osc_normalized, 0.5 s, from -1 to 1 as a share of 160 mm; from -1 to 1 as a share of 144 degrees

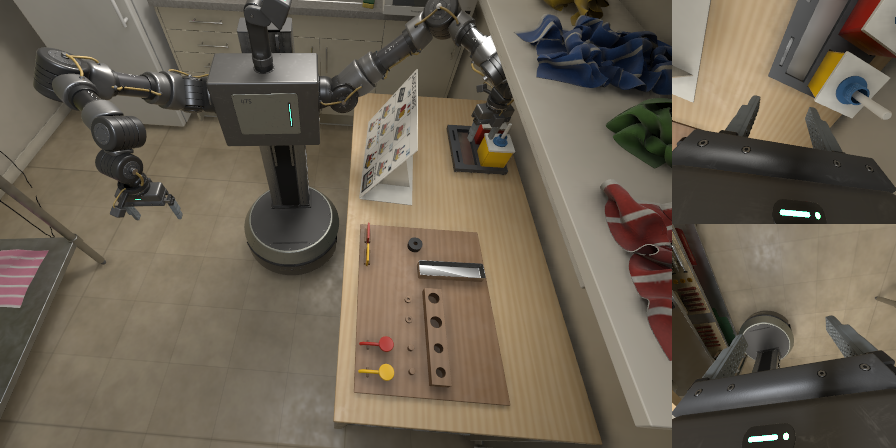R 512 -300 154, 0 0 -100, 0 -100 0, 110. L 233 731 180, 0 0 -100, -10 99 0, 64. Base. Camera 1076 177 949, -54 4 -84, 5 100 2

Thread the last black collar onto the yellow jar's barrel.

[0.000, 0.000, 0.000, 0.000, 0.000, 0.000, -1.00, 0.559, -0.430, -0.177, 0.000, 0.000, 0.000, -0.17, 0.000, 0.000, 0.000]
